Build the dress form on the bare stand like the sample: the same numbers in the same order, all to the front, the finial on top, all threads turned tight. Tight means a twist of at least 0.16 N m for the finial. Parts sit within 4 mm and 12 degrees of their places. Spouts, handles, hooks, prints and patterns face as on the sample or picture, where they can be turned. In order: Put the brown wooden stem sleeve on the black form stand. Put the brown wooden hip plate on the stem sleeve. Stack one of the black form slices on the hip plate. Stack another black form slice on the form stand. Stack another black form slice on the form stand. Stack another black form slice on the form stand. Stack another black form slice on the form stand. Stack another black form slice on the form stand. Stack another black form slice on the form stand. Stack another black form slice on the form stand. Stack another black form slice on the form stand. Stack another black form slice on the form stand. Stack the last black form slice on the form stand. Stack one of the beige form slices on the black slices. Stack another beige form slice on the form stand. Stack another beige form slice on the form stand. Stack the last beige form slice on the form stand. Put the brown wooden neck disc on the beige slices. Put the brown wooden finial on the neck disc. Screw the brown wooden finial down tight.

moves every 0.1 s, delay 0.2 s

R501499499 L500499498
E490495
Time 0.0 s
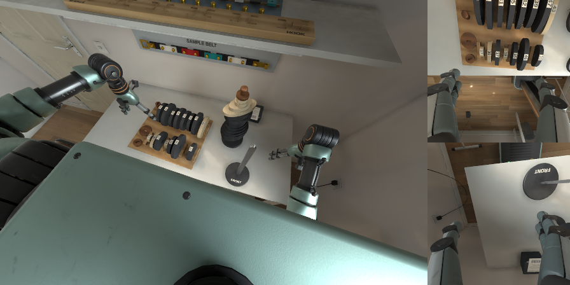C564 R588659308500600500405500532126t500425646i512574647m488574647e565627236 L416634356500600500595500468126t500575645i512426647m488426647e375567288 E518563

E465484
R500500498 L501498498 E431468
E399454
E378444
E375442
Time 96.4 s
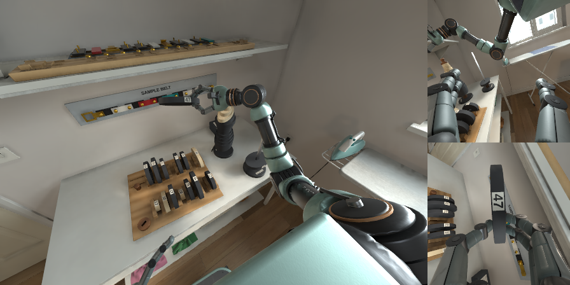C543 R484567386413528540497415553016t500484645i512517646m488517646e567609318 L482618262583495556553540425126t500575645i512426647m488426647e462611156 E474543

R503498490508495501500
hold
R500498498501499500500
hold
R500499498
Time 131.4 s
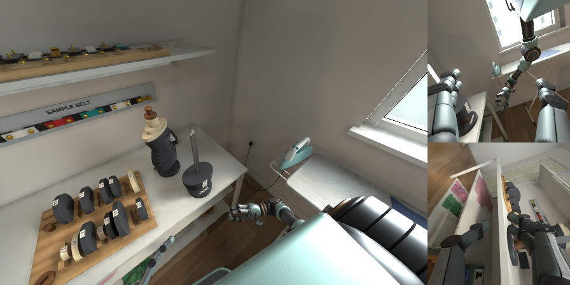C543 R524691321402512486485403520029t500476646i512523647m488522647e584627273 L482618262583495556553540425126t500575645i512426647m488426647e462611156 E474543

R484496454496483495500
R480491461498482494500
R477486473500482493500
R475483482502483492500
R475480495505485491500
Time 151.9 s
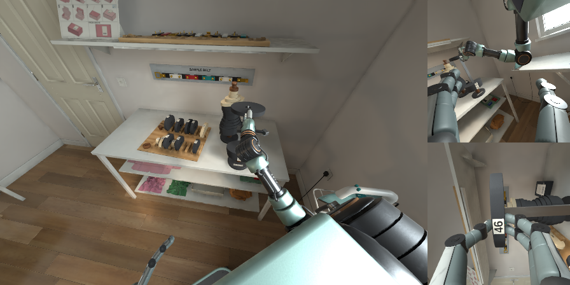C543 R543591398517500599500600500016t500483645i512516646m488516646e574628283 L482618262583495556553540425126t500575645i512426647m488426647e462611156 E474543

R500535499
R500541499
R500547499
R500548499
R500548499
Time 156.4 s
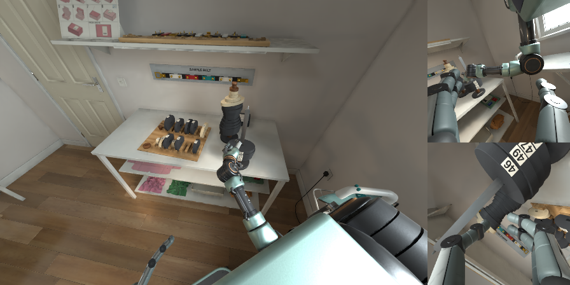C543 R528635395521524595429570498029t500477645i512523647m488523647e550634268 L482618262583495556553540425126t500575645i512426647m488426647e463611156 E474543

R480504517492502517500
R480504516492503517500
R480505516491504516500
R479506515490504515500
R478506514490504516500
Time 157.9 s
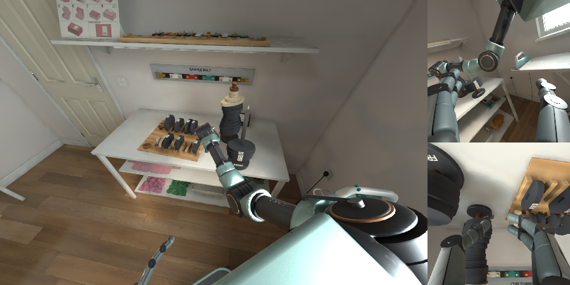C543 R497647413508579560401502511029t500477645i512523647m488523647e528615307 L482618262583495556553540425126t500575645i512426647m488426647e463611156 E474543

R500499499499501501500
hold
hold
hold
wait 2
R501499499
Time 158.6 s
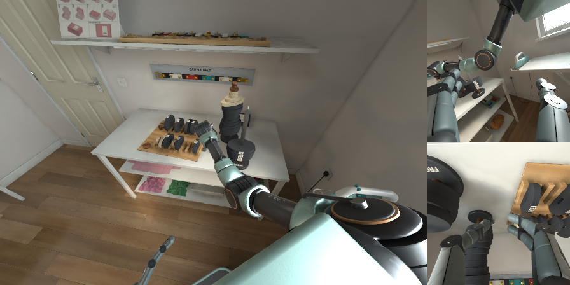C543 R496648413508582556401500514029t500477645i512523647m488523647e526612310 L482618262583495556553540425126t500575645i512426647m488426647e463611156 E474543

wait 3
B502501500
B508504498
B518507497
B528511495
B538515494
B545519492
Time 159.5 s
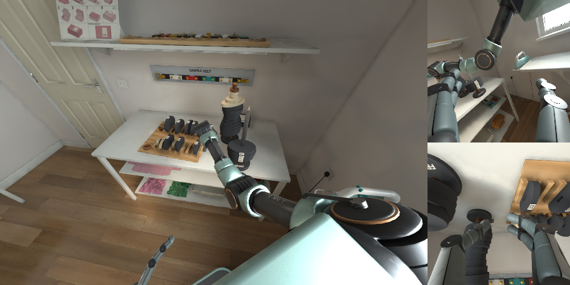C543 R495647414508582557401500514029t500477645i512523647m488523647e526612310 L482618262583495556553540425126t500575645i512426647m488426647e462611156 E474543

B552521491
R499500500 B557523489
B560525489
B563526489
B565526489
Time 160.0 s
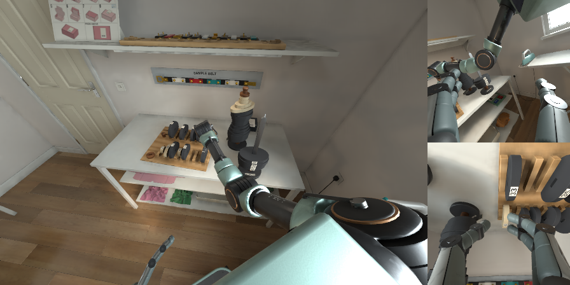C543 R496648413508582556401500514029t500477645i512523647m488523647e529612308 L482618262583495556553540425126t500575645i512426647m488426647e466611153 E474543

B564525488
B562525488
B560525489
B555523490
B548520492
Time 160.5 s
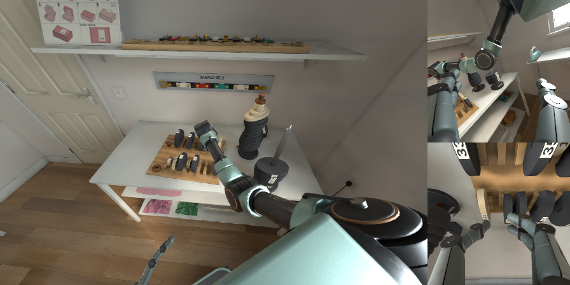C543 R496648413508582556401500514029t500477645i512523647m488523647e529612307 L482618262583495556553540425126t500575645i512426647m488426647e466611153 E474543

B541517493
B534514494
B524510495
B515506497
hold
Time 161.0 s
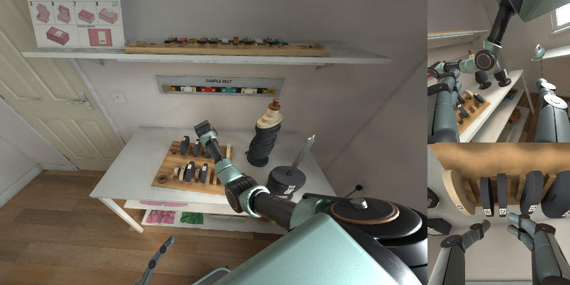C543 R496648412508582556401500514029t500477645i512523647m488523647e528612308 L483618261583494556553540425126t500575645i512426647m488426647e465610153 E474543

hold
R502499498 B500500500
R501507498
R498518500
R497528500
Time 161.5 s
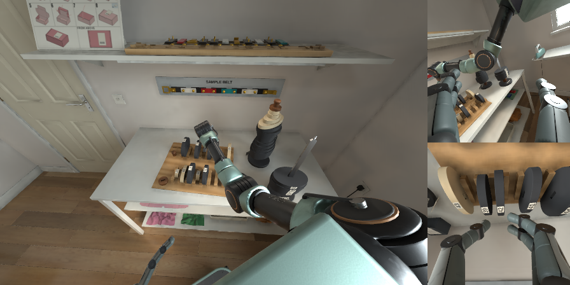C543 R496648413508582556401500514029t500477645i512523647m488523647e526612310 L482618262583495556553540425126t500575645i512426647m488426647e462611156 E474543

R499531498500499500500
R501532497
R501528498
R501521499
R500516499
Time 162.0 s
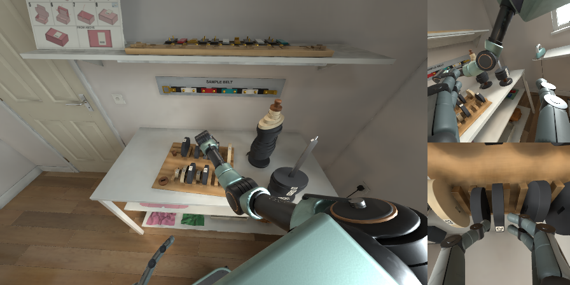C543 R495662412508582556401500513029t500477645i512523647m488523647e527613308 L482618262583495556553540425126t500575645i512426647m488426647e463611155 E474543

R500508499
hold
hold
R500500500499500500500t500504500i500495500m500496500
R500501500i500494500m500495500
Rt500504500m500495500
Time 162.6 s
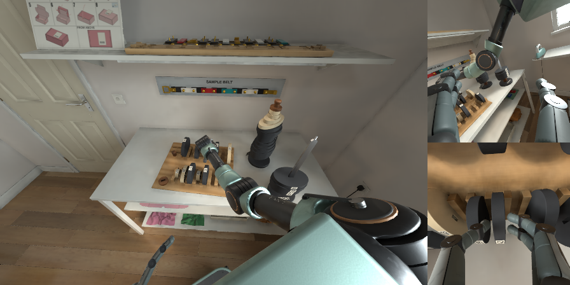C543 R495669412508582556401500513029t500477645i512523647m488523647e527613309 L482618262583495556553540425126t500575645i512426647m488426647e463611156 E474543

Rt500504500i500494500m500495500
Rt500499500i500494500m500495500
Rt500499500i500499500m500498500
Rt500511496i500492497m500492497
R500497500t500524490i500485493m500486494
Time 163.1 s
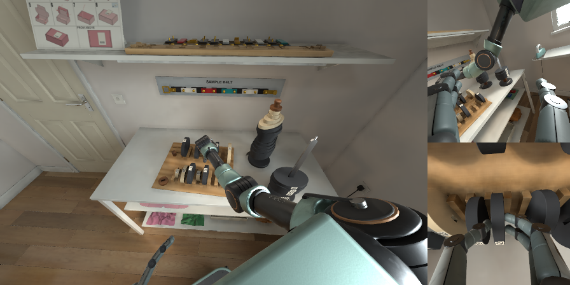C543 R495670412508583555401501513019t500480646i512517647m488517647e527612309 L482618262583495556553540425126t500575645i512426647m488426647e463611156 E474543

R500489500t500531484i500478489m500479490
R500477499t500529485
R501463498i500477489m500478490
R501453499i500477490
R500447500
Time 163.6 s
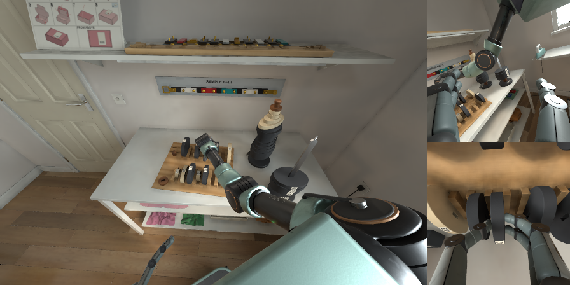C543 R495666412508583555401500513016t500483645i512515646m488516647e527612309 L482618262583495556553540425126t500575645i512426647m488426647e463611155 E474543

R500445500500501501500
R501449500499503505500
R501454500499507509500
R501463500498509512500
R501469499498510515500
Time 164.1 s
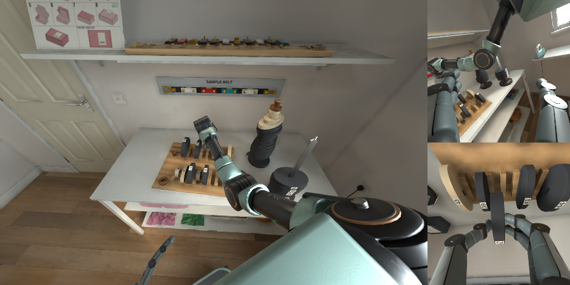C543 R495640412506583555401497515016t500483645i512515647m488516647e526610311 L482618262583495556553540425126t500575645i512426647m488426647e463611156 E474543

R501472499498510516500
R501473498497511516500
R500473497496510516500
R500475496496509516500
R500474496497510516500
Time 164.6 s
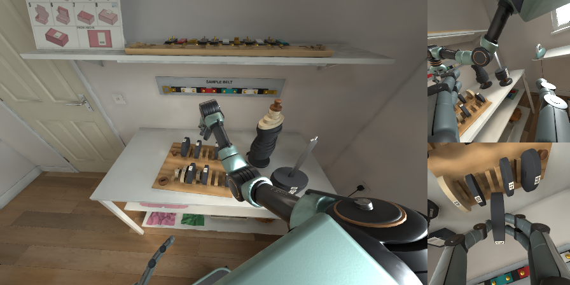C543 R495623412493586551409473533016t500483645i512515647m488516647e529606317 L482618262583495556553540425126t500575645i512426647m488426647e463611155 E474543

R500475495496510516500
R500475494495509516500
R500475493495508516500
R500475492494508516500
R500475491494509516500
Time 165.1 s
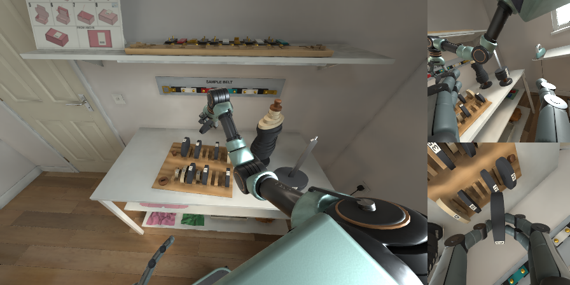C543 R494610410477585547428452550016t500483645i512515647m488516647e535604321 L482618262583495556553540425126t500575645i512426647m488426647e463611155 E474543

R500476490493508516500
R500478489492508516500
R500478489492508515500
R501478488491507515500
R501479487491507515500
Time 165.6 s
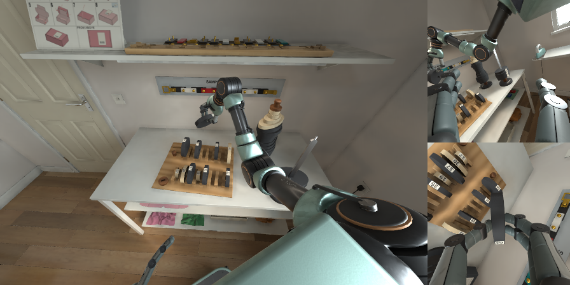C543 R493599406461582543450442564016t500483645i512515647m488516647e542601325 L482618262583495556553540425126t500575645i512426647m488426647e463611155 E474543

R501480486490507515500
R501481485489507514500
R501482484488506514500
R500483484488506513500
R501485485488506513500
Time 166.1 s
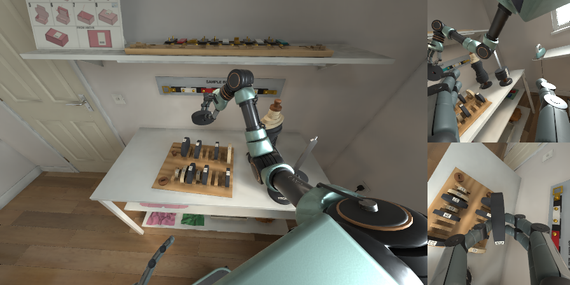C543 R493588399444575535478446581016t500483645i512516647m488516647e550599327 L482618262583495556553540425126t500575645i512426647m488426647e463611155 E474543

R501486485487506513500
R501488484486506512500
R501487484486506512500
R501489485486505511500
R501490486485505511500
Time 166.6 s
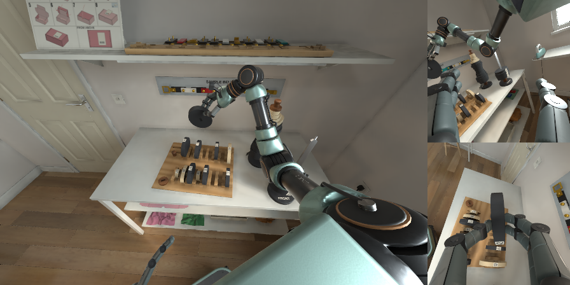C543 R493580391430567525499464593016t500483645i512516647m488516646e558599327 L482618262583495556553540425126t500575645i512426647m488426647e462611155 E474543

R501491486485505510500
R501491486484505510500
R501491487484505510500
R502492489485505510500
R501493489484505509500
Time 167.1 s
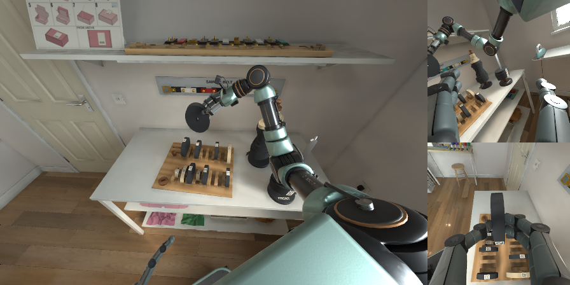C543 R493575384420558515513492599016t500483645i512516647m488516646e566599326 L482618262583495556553540425126t500575645i512426647m488426647e462611156 E474543

R501493490484505509500
R501494491484504509500
R502495493485504508500
R501495494487504507500
R501496495490503505500
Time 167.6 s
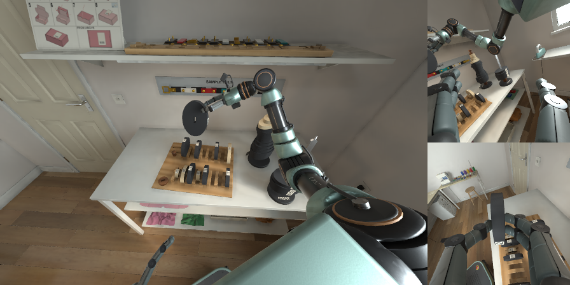C543 R494572379412547507521524595016t500483645i512516647m488516646e573599324 L482618262583495556553540425126t500575645i512426647m488426647e462611156 E474543

R501496497492502504500
R500497498
hold
hold
R500499498
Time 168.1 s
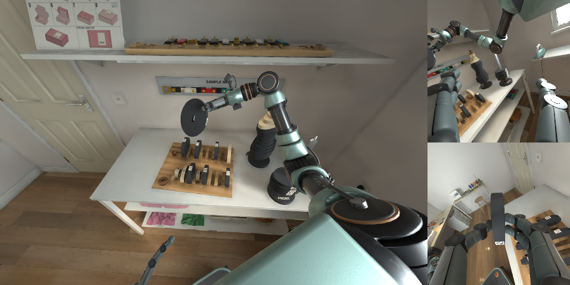C543 R494570377409540504522542588016t500483645i512516647m488516646e577599323 L482618262583495556553540425126t500575645i512426647m488426647e462611156 E474543

hold
B500500494
Rt500527486i500477489m500477489 B499501483
B498503469
B498504458
B498504447
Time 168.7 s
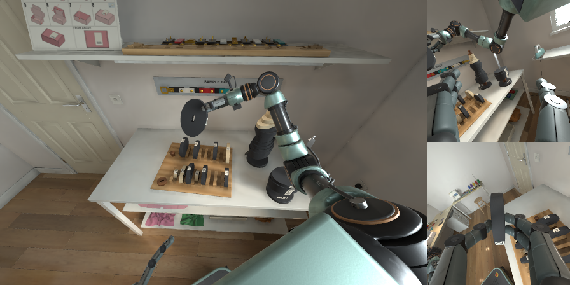C543 R494570377409540504522542588016t500483645i512516647m488516646e578599322 L482618262583495556553540425126t500575645i512426647m488426647e462611156 E474543

B497505438
B497506430
B497506425
B497506423
B496506421
